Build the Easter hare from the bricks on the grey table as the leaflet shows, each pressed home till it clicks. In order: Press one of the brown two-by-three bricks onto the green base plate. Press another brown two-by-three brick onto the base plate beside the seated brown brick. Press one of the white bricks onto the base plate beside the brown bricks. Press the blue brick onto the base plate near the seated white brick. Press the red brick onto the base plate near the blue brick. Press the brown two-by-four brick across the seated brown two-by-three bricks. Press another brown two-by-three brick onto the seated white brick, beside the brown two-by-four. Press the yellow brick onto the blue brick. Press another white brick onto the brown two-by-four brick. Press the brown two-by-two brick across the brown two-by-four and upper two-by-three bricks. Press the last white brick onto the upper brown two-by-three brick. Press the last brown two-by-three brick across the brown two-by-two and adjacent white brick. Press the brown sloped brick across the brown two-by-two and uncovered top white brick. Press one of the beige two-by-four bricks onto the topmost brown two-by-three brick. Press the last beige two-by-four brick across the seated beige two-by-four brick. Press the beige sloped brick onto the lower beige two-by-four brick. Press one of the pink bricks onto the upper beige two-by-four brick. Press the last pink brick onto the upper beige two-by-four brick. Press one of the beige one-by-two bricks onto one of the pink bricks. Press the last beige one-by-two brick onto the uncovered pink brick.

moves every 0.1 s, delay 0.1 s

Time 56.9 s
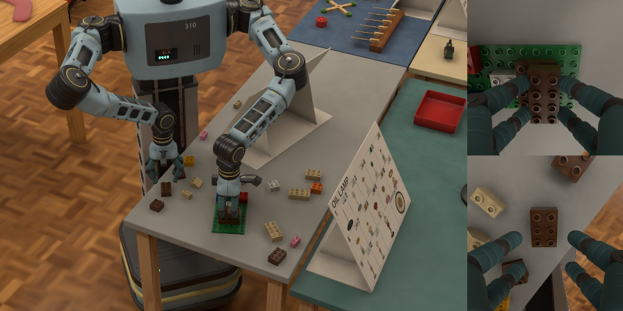C538 R448845668500600500401500490044t519470631i519530631m481530631r481471631e392747639 L498843628500600502491502400025t519519630i519479631m481479631r481520631e540760684

L499504504500500501500
L501504503
L503501501
L503500501
L502500503
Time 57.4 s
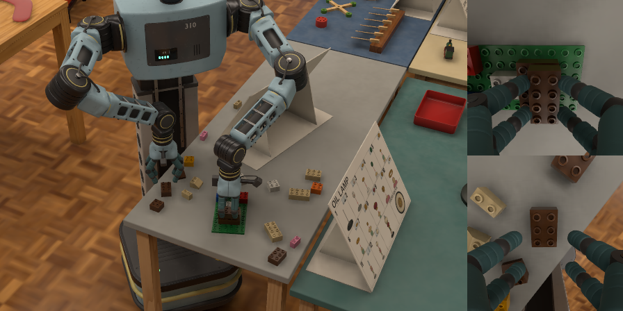C538 R448845668500600500401500490044t519470631i519530631m481530631r481471631e392747639 L498844629500600502491502400025t519519630i519479631m481479631r481520631e541761685

L499500503
L497500502
L498504500
L500509500
L501514500
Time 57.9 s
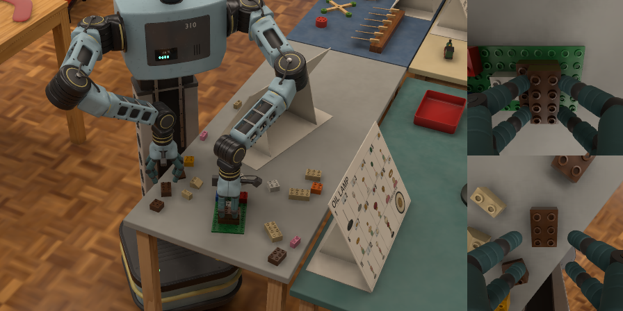C538 R448845668500600500401500490044t519470631i519530631m481530631r481471631e392747639 L498845629500600502491502400025t519519630i519478631m481479631r481520631e541761685

L501518501
L501518501
L501514501
R501500499 L501509501t500477489i500537480m500535481e498501499
L501503501
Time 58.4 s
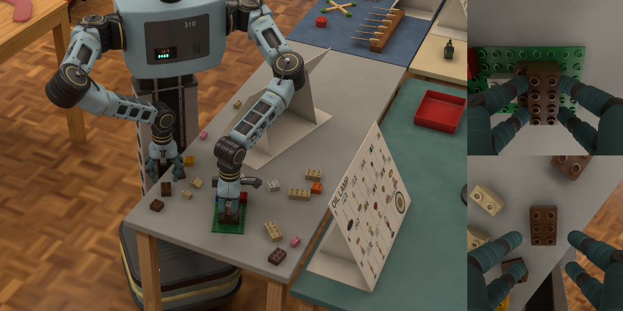C538 R448845668500600499401500490044t519470631i519530631m481530631r481471631e392747639 L498846629499600501491501400024t519519630i519478630m481478630r481519630e540762685

L501502501
hold
hold
hold
hold
R501508501e499512501 L501501501t500483493i500530487m500528488r500473487
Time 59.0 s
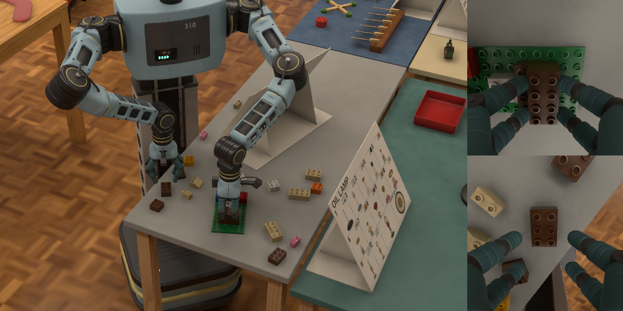C538 R448845668500600500401500490044t519470631i519530631m481530631r481471631e392747639 L498846629499600502491502400024t519519629i519478630m481478630r481519630e540761685

R501516502e496520501 L501499501t500494498i500511497m500510497r500490497
R500520502e498523502 L501498501t500501500i500499500m500499500r500501500
R500518501t500506500i500493500m500494500r500505501 L500496501t500503500i500497500m500497500r500503500
R500512501t500512500i500487500m500488500r500511501 L500489501t500504500i500495500m500495500r500505500
R500507501t500512500i500487499m500488500r500511500 L501481502t500508501i500494500m500493500r500508500
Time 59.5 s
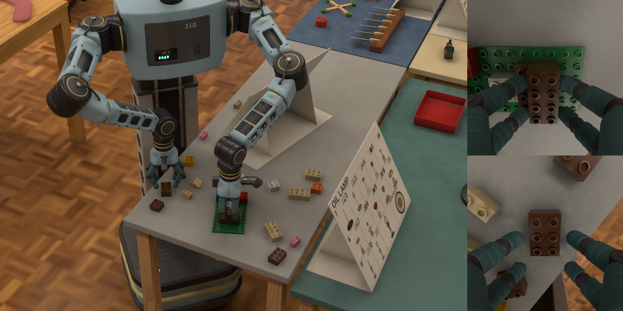C538 R448851668500600500401500490038t519473631i519527632m481527631r481473631e391753640 L498845629500600502491502400031t519522630i519475631m481475631r481522631e541761685

Rt500506500i500495500m500495500r500506500 L507477505500499500500i500496500m500496500
Rt500508496i500485494m500488495r500513495 L516477508500498500500
Rt500518492i500471486m500476488r500525488 L532480515500496500500
R500500501t500524488i500462479m500469482r500532481 L548482522500494500500
R503494500501501500500i500464480m500478486r500522486 L562485528500492500500
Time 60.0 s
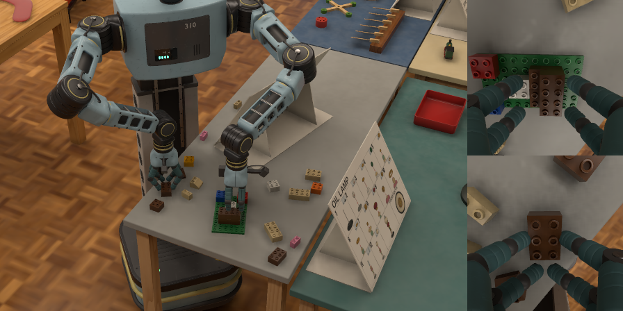C538 R448852668500600500401500490025t519479630i519521631m481506625r481494626e392754640 L504837632500600501494501400042t519529631i519471631m481471631r481529631e547756687

R507488498t500526488i500462479m500481488r500519488 L570487532500491500500
R519482493500502500500t500525489m500481489r500519489 L573489533500491500500
R531481487500503501500 L571490533500491499500
R546480480500505501500 L564491530500491499500
R557480475500506501500 L554493525500491499500
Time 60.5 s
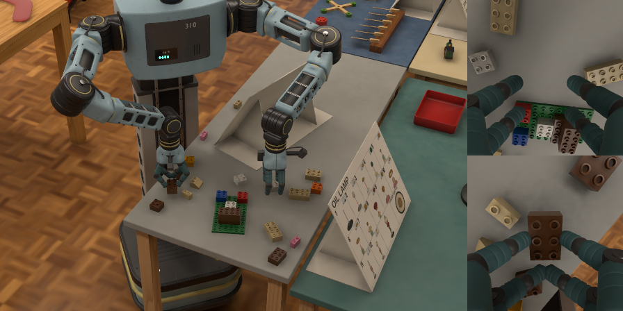C538 R455847665499600500400499493025t519480630i519521631m481505625r481495626e394752639 L532831644500600500506500400042t519529631i519471631m481471631r481529631e567751705

R565481472500506501500 L540495519500492500500e515494527
R568481471500506501500 L528496513
R568482471499506500500 L515497508501497499500
R565484472499507500500
R557488475499506500500 L501499502
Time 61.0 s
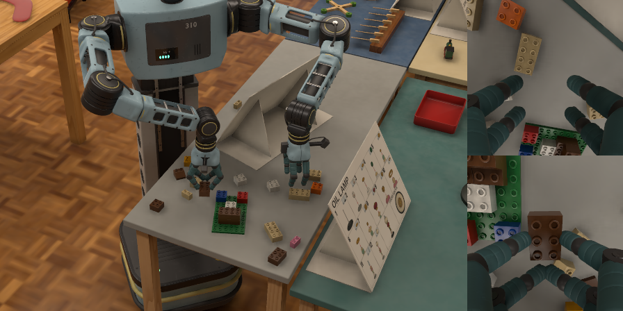C538 R482839653497600501400497501025t519480630i519521631m481505626r481495626e413752641 L547830651500600500515500401042t519529631i519471631m481471631r481529631e574748717

R548494479499506500500 L499499501500500500500
R535503485
R523512490
R511517495499501499500
R503518498
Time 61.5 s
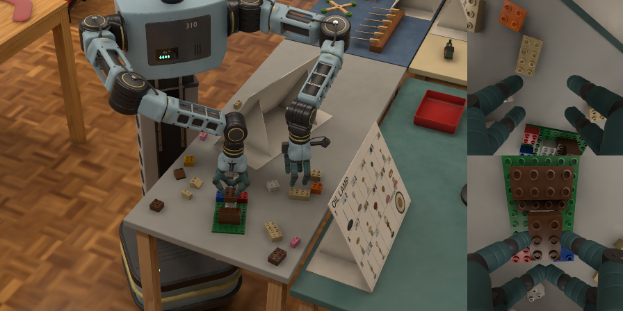C538 R499839646496600501400496508025t519480630i519521631m481505626r481495626e429756646 L547830651500600500515500401042t519529631i519471631m481471631r481529631e574748718

R499513499
hold
hold
hold
hold
hold
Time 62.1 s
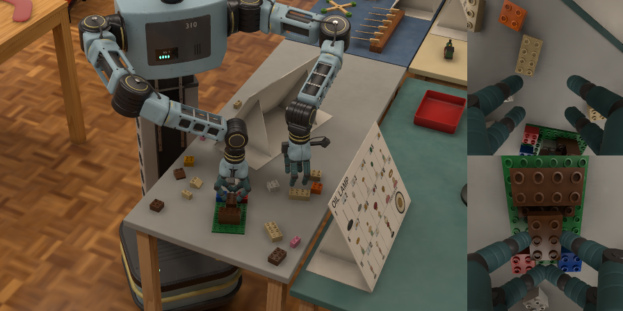C538 R500843645497600500400497508025t519480630i519521631m481505626r481495626e431758648 L547830651500600500515500401042t519529631i519471631m481471631r481529631e574748718

hold
R498499501 L498499500
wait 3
R497501498
R496503496499500499500
R496504497
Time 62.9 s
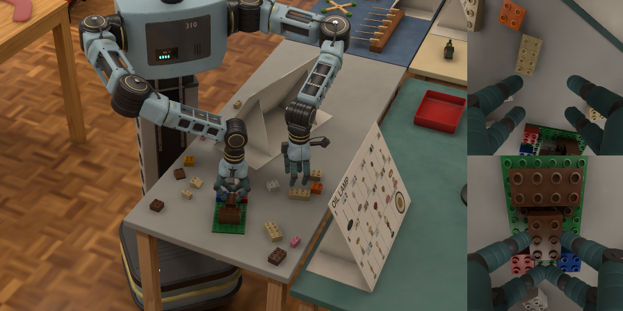C538 R499843645497600500400497508025t519480630i519521631m481505626r481495626e430758648 L547830651500600500515500401042t519529631i519471631m481471631r481529631e574748717

R497504499
R497502499
R497501498
R499500497
R501500498
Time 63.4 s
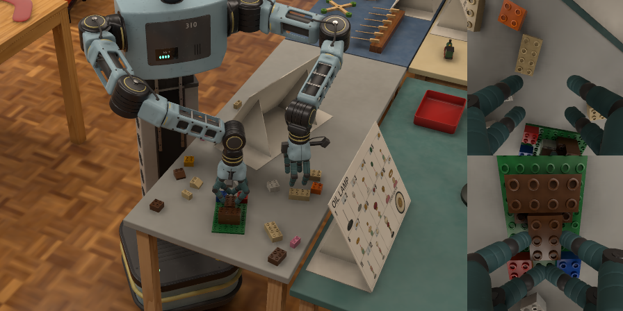C538 R498845644497600500400497508025t519480630i519521631m481505626r481495626e430759647 L547830651500600500515500401042t519529631i519471631m481471631r481529631e574748717

R501500501
R499501503
R498504503
R497508501
R498512500 L498499501
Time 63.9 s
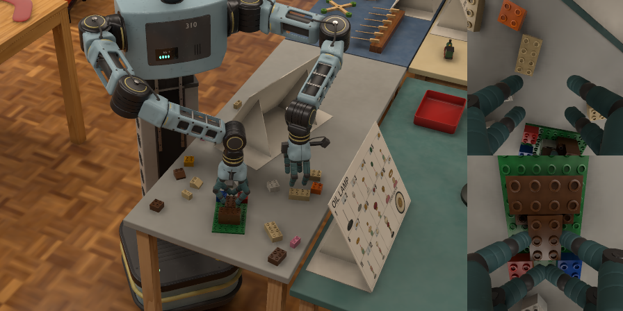C538 R499845644497600499400498508025t519480630i519521631m481505626r481495626e430759648 L547830651500600500515500401042t519529631i519471631m481471631r481529631e574748717

R498515500
R498513500
hold
R498507500
R497502500
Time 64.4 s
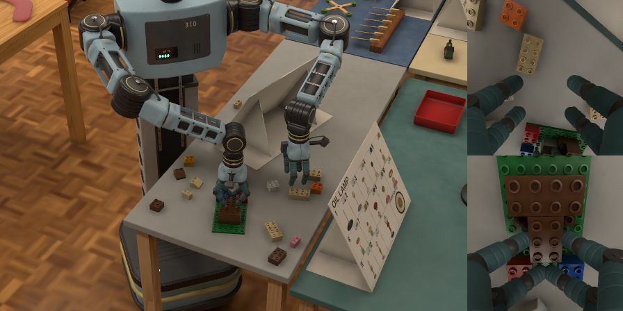C538 R499847644498600498400498508024t519481629i519521631m481505626r481495626e431760648 L546829651500600500515500401042t519529631i519471631m481471631r481529631e574748717

R497500500
hold
hold
hold
R498500501t500513496i500479492m500490495r500510495
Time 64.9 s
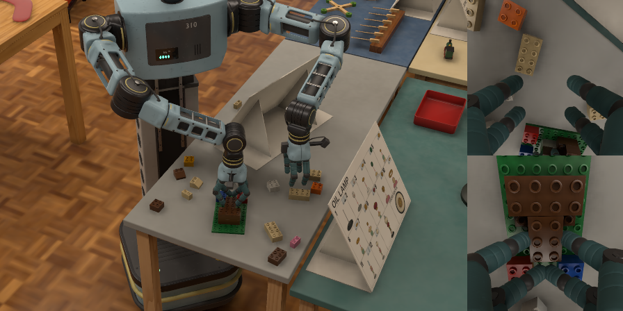C538 R499846644497600499400498508025t519480630i519521631m481505626r481495626e430760648 L546830651500600500515500401042t519529631i519471631m481471631r481529631e574748717

R498499501t500501500i500501500m500499500r500499500
R498498501t500498500i500502500m500502500r500498500
R499496501t500499500i500500499m500500499r500500499
R499489501t500498500i500501500m500502500r500499500
R498482502t500497500i500503500m500504500r500497500
R494479508501500500500t500490500i500508500m500516503r500484503
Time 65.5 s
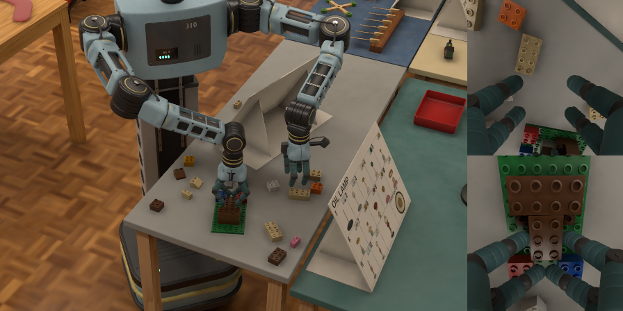C538 R499845644497600500400497508030t519478630i519524631m481507626r481493626e430759648 L546830651500600500515500401042t519529631i519471631m481471631r481529631e574748717

R489481517502499500500t500494501i500506500m500518504r500481504
R481487532504499499500t500496501m500516504r500483504
R472494546506499499500i500501500m500510502
R465500559507498499500m500506501r500494501e478496491
R460504567508498500500e477499492
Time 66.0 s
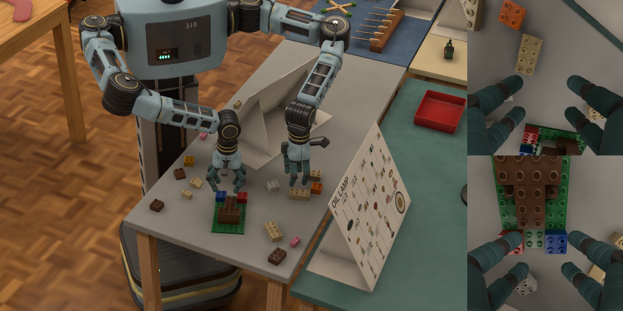C538 R494839652498600502400498507044t519470631i519530631m481526630r481473631e424755644 L547830651500600500515500401042t519529631i519471631m481471631r481529631e574748717

R458507572509498500500e480502494
R457508573510498500500
R457508572510498500500
R459508570510498499500
R463507562510498499500
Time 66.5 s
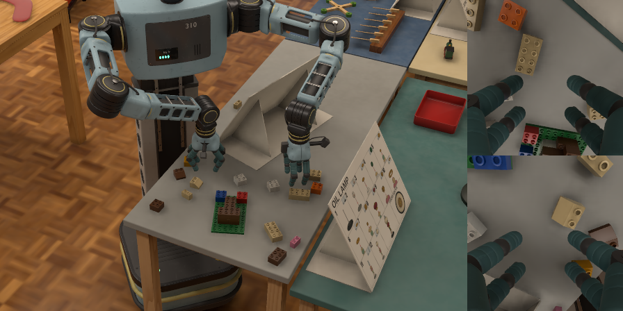C538 R478841681500599513400499504044t519470631i519530631m481529631r481471631e416755642 L546829651500600500515500401042t519529631i519471631m481471631r481529631e574748717

R469505553509498499500
R476504540508498500500
R483503528506499500500
R490502516
hold
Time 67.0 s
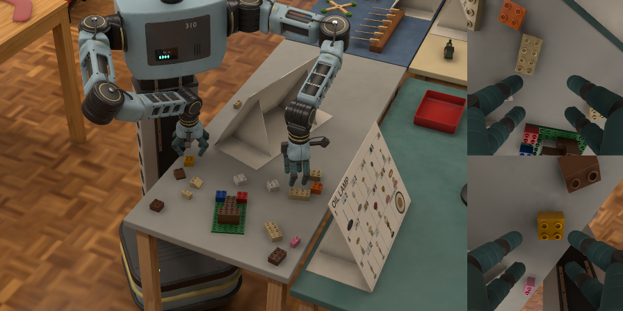C538 R466843701500597524400500502044t519470631i519530631m481529631r481470631e412761642 L546829651500600500515500401042t519529631i519471631m481471631r481529631e574748717

hold
hold
hold
R498509500
R498517500
R498521500
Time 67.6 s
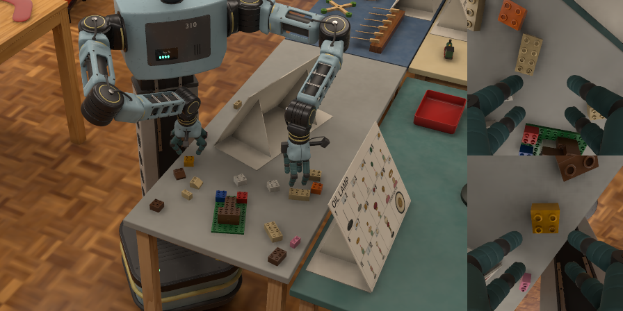C538 R465844703500597526400500502044t519470631i519530631m481529631r481470631e412762642 L546830651500600500515500401042t519529631i519471631m481471631r481529631e574748717

R498519500t500506500i500494500m500495500r500506500
R498513500t500512500i500488500m500489500r500512500e503504502
R499507500t500512500i500488500m500489500
R499503500i500489500m500489500r500510500
Rt500505498i500490497m500493498r500508498
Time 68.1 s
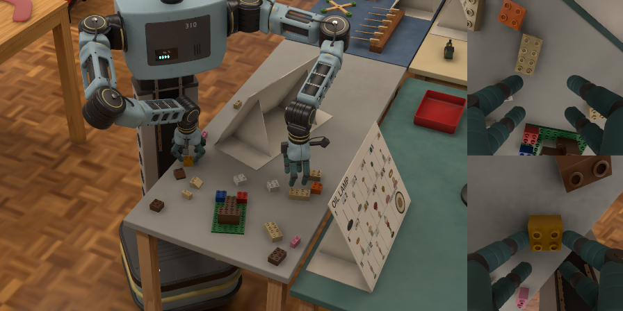C538 R464851703500597526400500501028t519479631i519523632m481521631r481479631e413765643 L546830651500600500515500401042t519529631i519471631m481471631r481529631e574748717

Rt500514493i500476489m500482491r500519491
R499500500t500523488i500464479m500472483r500529482
R501494498i500464480
R504488494t500526489i500462479m500481489r500519488
R510483483
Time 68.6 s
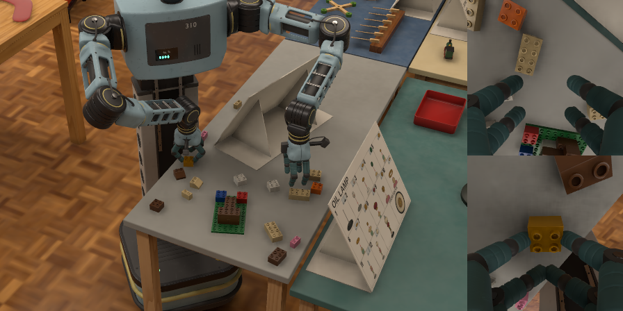C538 R465851703500597526400500502025t519480630i519521631m481506625r481495625e413765643 L546830651500600500515500401042t519529631i519471631m481471631r481529631e574749717

R517482470500501501500
R526482455r500519489
R533483446500502501500
R537484439500502501500
R538485437500502501500
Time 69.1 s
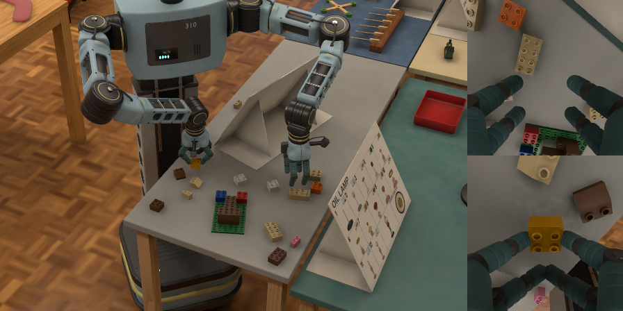C538 R473844689499597526400499503025t519480630i519521631m481505625r481495626e412759641 L546830651500600500515500401042t519529631i519471631m481471631r481529631e574748717

R537487439500502501500
R534490443500503501500
R529494452
R523499461499502500500
R514506475
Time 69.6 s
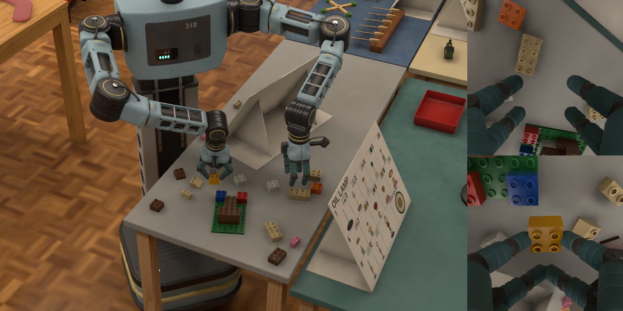C538 R488839665498596527400496506025t519480630i519521631m481506625r481495626e418758643 L547830651500600500515500401042t519529631i519471631m481471631r481529631e574748717

R507511487
R502510495
hold
hold
hold
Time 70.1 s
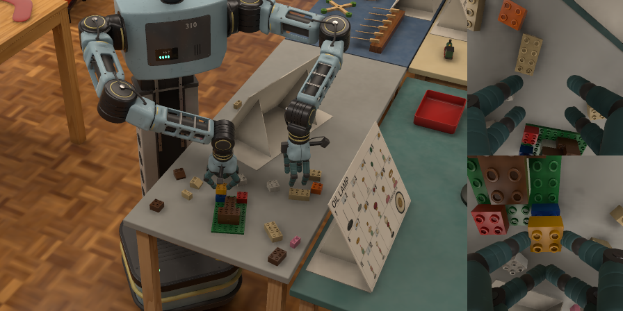C538 R492842658498596526400497507025t519480630i519521631m481506625r481495626e422761644 L546830651500600500515500401042t519529631i519471631m481471631r481529631e574748717

hold
R498503500499501499500
R497506500500501498500
R498506501
R499504503500501499500
R499501503
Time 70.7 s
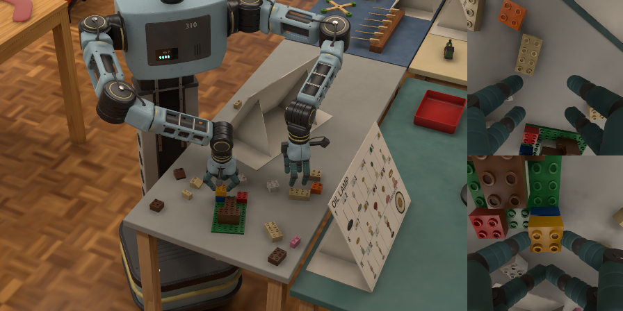C538 R492844658500597526400498508025t519480630i519521631m481506625r481495626e421761644 L546830651500600500515500401042t519529631i519471631m481471631r481529631e574748717

R497500503
R497500500
R498500498
R499503498
R500507500
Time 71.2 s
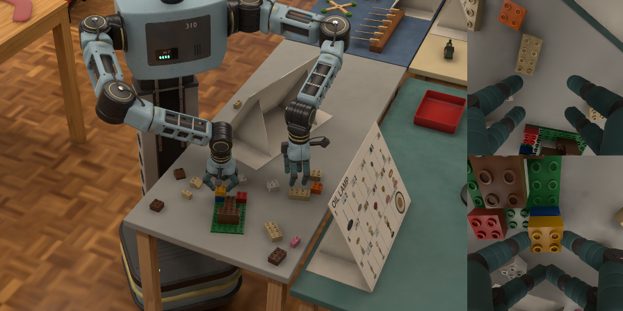C538 R491844658500597526400498508025t518480630i519521631m481506625r481495626e420761644 L547830651500600500515500401042t519529631i519471631m481471631r481529631e574748717

R500510502
R500512502
R500510501t500524490i500461478r500519488
R499509501t500524489i500461479
R499505501
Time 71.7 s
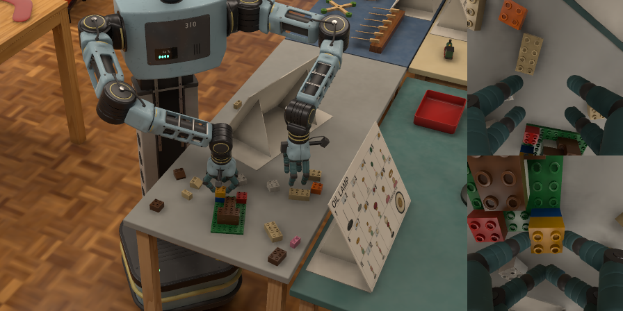C538 R492845658501597525400498508025t518481630i519522631m481506625r481495626e421762645 L546829651500600500515500401042t519529631i519471631m481471631r481529631e574748717

R499500501
hold
R499500501
L499499501
hold
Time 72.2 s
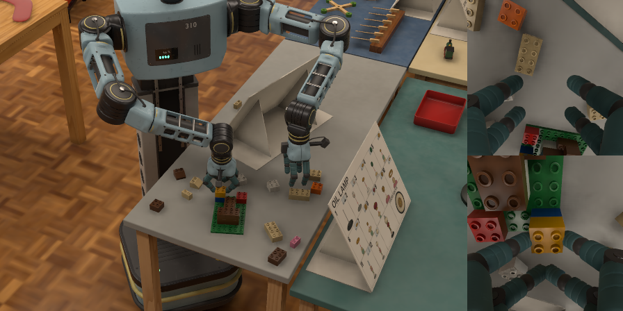C538 R492845658500597525400498508025t518481629i519522631m481506625r481495626e421762644 L546830651500600500515500401042t519529631i519471631m481471631r481529631e574749717

hold
R499500502t500518493i500469486m500485492r500515491 L495503506500510500500t499501500m500499500
R499499502t500506498i500489497m500495498r500505498 L491507512500521500500
R499498501t500499500i500501500m500501500r500499500 L484513522500537500500
R499496501t500497500i500503500m500503500r500497500 L478518531500549500500
R498489501t500495500i500505500m500504500r500495500 L473523540500558500500e504505511
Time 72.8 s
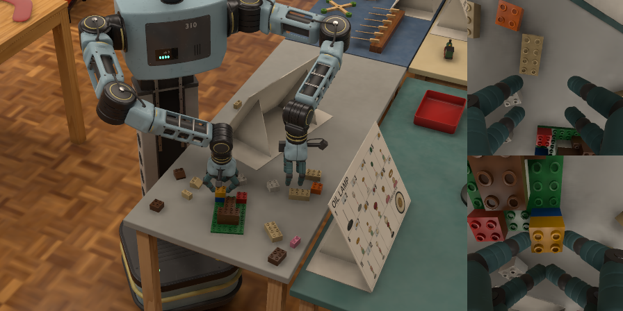C538 R492845658500597526400498508027t518480630i519524631m481507626r481494626e421762644 L544832654500600500496500400043t518530631i519471631m481470631r481529631e575749719

R497481501t500490501i500508500m500515503r500483503 L470526544500561500500e503505509
R491477498499500500500i500506500m500517504r500482504 L471525542500562500500e502506507
R481477493498500500500t500496501i500502500m500516504r500484504 L475521536500560500500e501505504
R464480486495500500500m500510502r500490502 L481516527500551500500e500503501
R448483479493500500500m500506501r500494501 L486511519500540500500
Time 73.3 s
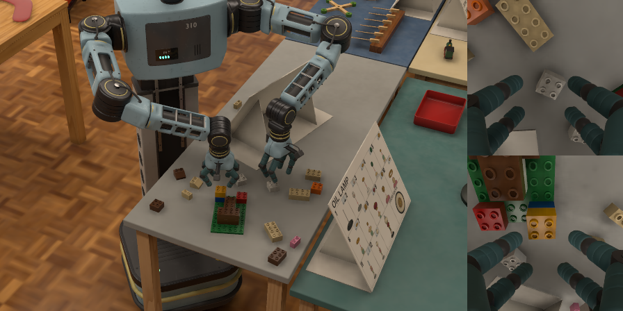C538 R490838657501597525400499508045t518470631i519531631m481523630r481477630e417758642 L534842670500600500422500438043t518530631i519471631m481470631r481529631e576751723

R434486474492500501500e442476491 L491506511500525500500
R426488470491501501500e435476496 Le500500499
R424490470491501501500e432476501
R425492471491501501500e433482507
R433492474491500501500
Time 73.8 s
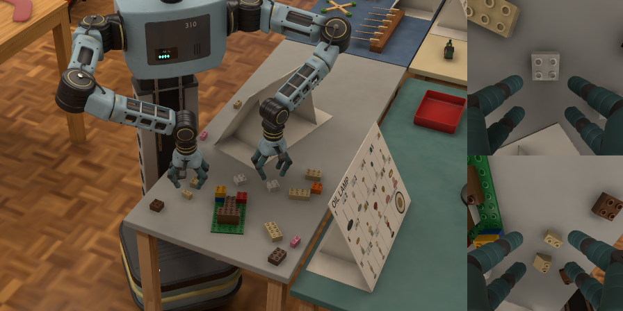C538 R464833646501599513400500510043t518471631i519530631m481529631r481471631e393748639 L530845675500600500404500470043t518530631i519471631m481470631r481529631e576752723

R443493478491500502500
R457495484492500502500
R470497489494501502500
R482498494
hold
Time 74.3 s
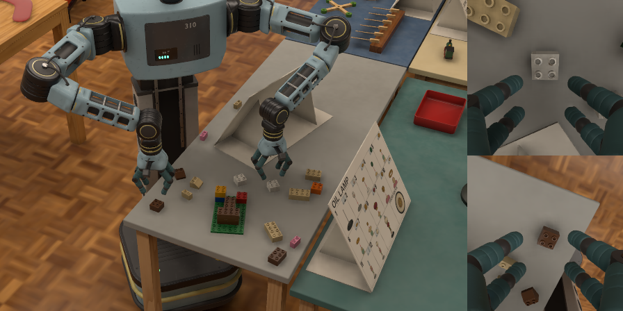C538 R443830637501600501401501510043t518471631i519530631m481529631r481471631e373744644 L530845674500600500405500470043t518530631i519471631m481470631r481529631e576752723

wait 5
R500500501
hold
hold
R502505505500504499500t500499500m500501500r500499500 L500508501
R504511510500508499500 L499516501
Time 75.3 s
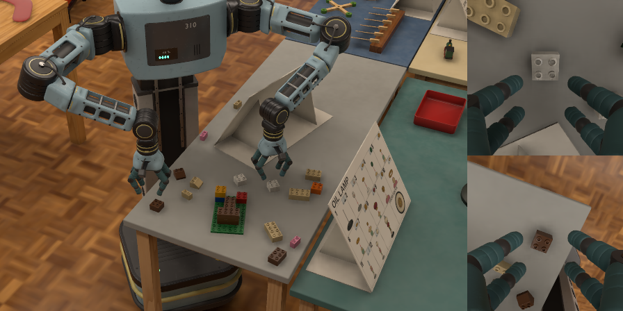C538 R441830637500600500401500511043t518471631i519530631m481529631r481471631e371744645 L530845674500600500405500470043t518530631i519471631m481470631r481529631e576752723

R507520517500514500500 L499520501
R509526522500518500500 L499518501t500495500i500506500m500505500r500495500
R510529525500521500500 L500513501500500500500t500489500i500512500m500511500r500489500
R510528525500521499500 Lt500489500m500511500r500489500
R508523521500519499500 Lt500490500i500510500m500511500r500489500
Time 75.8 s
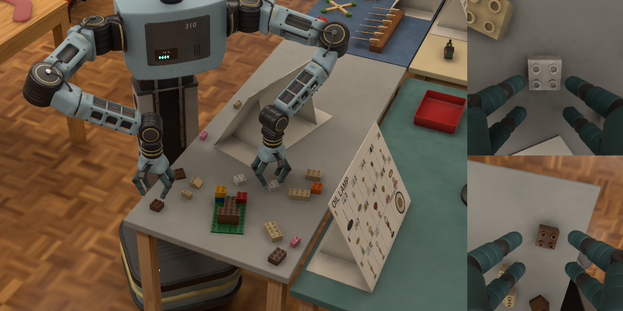C538 R444838643500600500404500529044t518470631i519530631m481529631r481470631e375748643 L530851674500600500405500470033t518525631i519475631m481474631r481525631e575755720

R505517516500515499500 Lt500497499i500507498m500505499r500495499
R503509509500510500500 Lt500487495i500522491m500516493r500483493
L500500501t500479490i500534482m500527485r500473485
L498494499t500476489i500536480m500526484r500474484
L494487494500502500500t500473488i500538479m500520488r500480488
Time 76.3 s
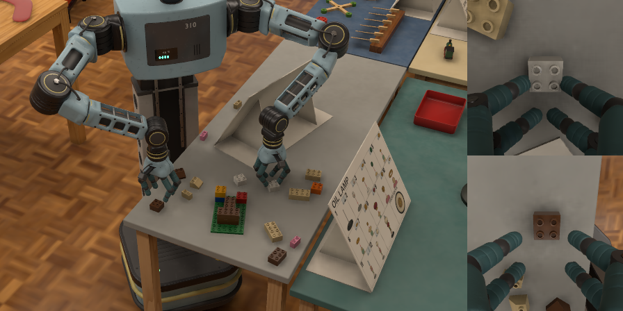C538 R446845649500600500412500548044t518470631i519530631m481529631r481470631e379753642 L530852674500600500405500470025t518521631i519479631m481494626r481505626e575755720

R499500501 L486481484500505499500
L476479472500508499500m500519489
L466478458500511499500t501474489
L458477448500513499500
L454477443500514499500
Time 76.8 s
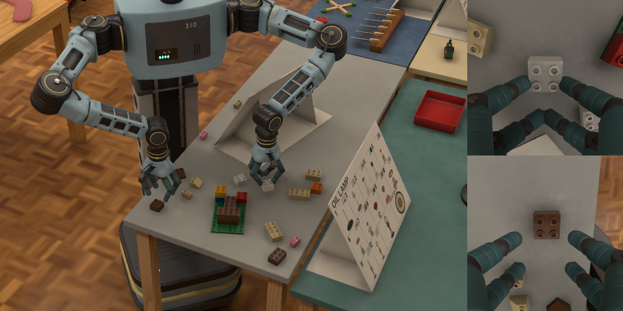C538 R446845649500600500412500548044t518470631i519530631m481529631r481470631e379753642 L524845666501600500403501477024t518520630i519479631m481494625r481505626e571753713

L451478441500515499500
L452480443499515499500
L455483446499514499500
L462489454499513499500
L469495463499511499500
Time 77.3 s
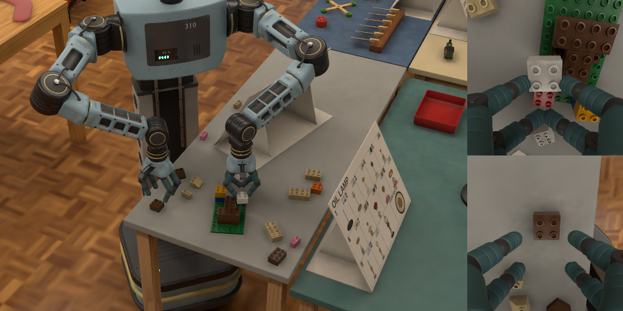C538 R446845649500600500412500548044t518470631i519530631m481529631r481470631e379753642 L505837642503600501400503498024t519520630i519479631m481494626r481505626e554753692

L480503476
L489508487499504500500
L497509495
L500505499
hold
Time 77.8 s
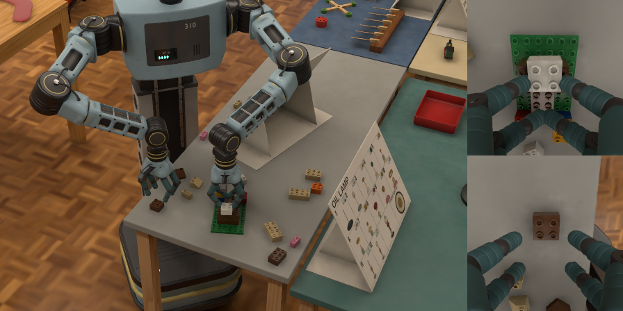C538 R446845649500600500412500548044t518470631i519530631m481529631r481470631e379753642 L496838632504600501400504508024t519520630i519479631m481494626r481505626e543755685

hold
hold
Li501539478
hold
L502500501
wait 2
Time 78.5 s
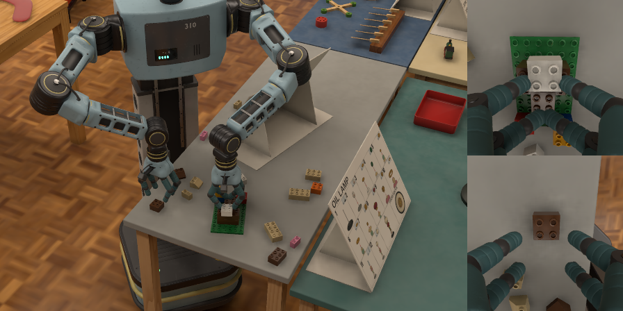C538 R446845649500600500412500548044t518470631i519530631m481529631r481470631e379753642 L497838632503600500400503508024t519520630i519479631m481494626r481505626e543756685

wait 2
L502501502500501501500
L503502503501503502500t499475489i501539478
L503503503i501539478
L502503503i501539478
L500502501i502539478
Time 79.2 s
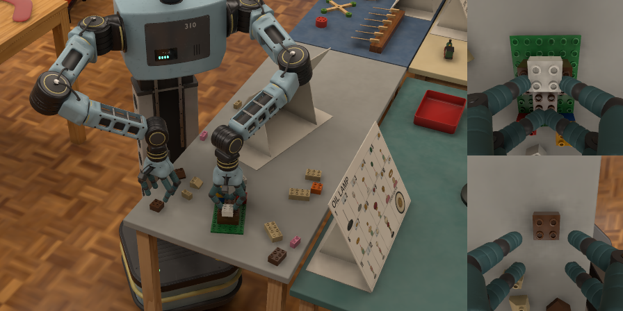C538 R446845649500600500412500548044t518470631i519530631m481529631r481470631e379753642 L497839632502600501401502511024t518520630i519479631m481494626r481505626e544756685

L499501499i501539478
L500500498i501539478
L502500499i501539478
L502500502i501539478
L501501504i501539478e500496499
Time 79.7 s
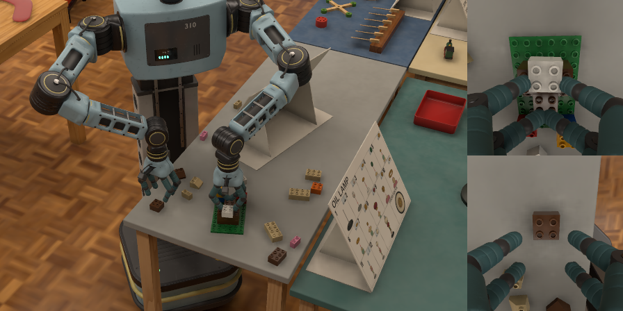C538 R446845649500600500412500548044t518470631i519530631m481529631r481470631e379753642 L497840632502600501401502511024t518520630i519479631m481494626r481505626e543757685

Re502497499 L500502503i501539478e499498499
L499504501i501539478
L499505500i501539478
L500506501i501539478
L500505501i501539478
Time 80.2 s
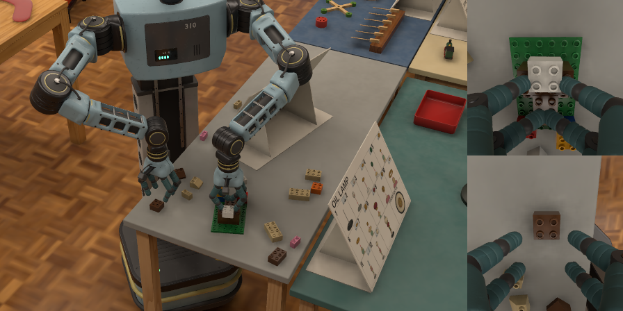C538 R446845649500600500412500548044t518470631i519530631m481529631r481470631e379753642 L498840632502600500401502511024t518520630i519479631m481494626r481505626e543756685

Li501539477
L500502501i501539477
Li501539477
L500501501i501539477
Li501539477
Li501539477
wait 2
L500503502499499500500
L500504502498499500500
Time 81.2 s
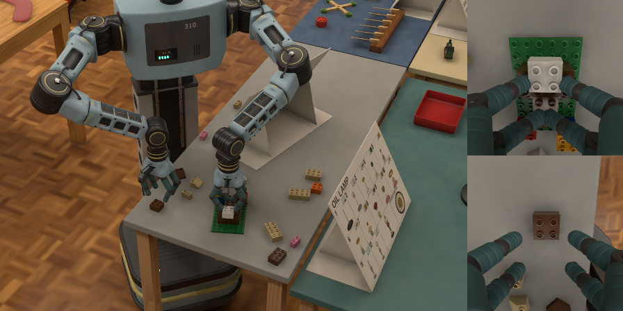C538 R446845649500600500412500548044t518470631i519530631m481529631r481470631e379753642 L498841632502600500401502511024t518520630i519479631m481494626r481505626e543756685

L500504502498499500500
L500505502
hold
L500505502500500500500
L500503501
